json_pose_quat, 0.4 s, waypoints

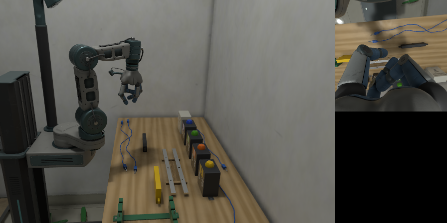R 353 70 339, -6 7 -100, 76 64 0, 30, tips 0 -24 158, -23 0 99, 0 25 158, 10 0 138. Base. Camera 373 -1263 770, 12 93 -34, 99 -11 4
{"arm": {"position": [0.353, 0.070, 0.339], "rotation": [0.041, -0.421, -0.906, -0.018], "gripper": 0.030, "thumb": [0.000, -0.024, 0.158], "index": [-0.023, 0.000, 0.099], "middle": [0.000, 0.025, 0.158], "ring": [0.010, 0.000, 0.138]}, "base": [0.000, 0.000, 0.000]}

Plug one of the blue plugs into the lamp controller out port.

{"arm": {"position": [0.357, 0.057, 0.331], "rotation": [0.058, -0.698, -0.712, -0.059], "gripper": 0.029, "middle": [0.000, 0.024, 0.158], "ring": [0.011, 0.000, 0.137]}}
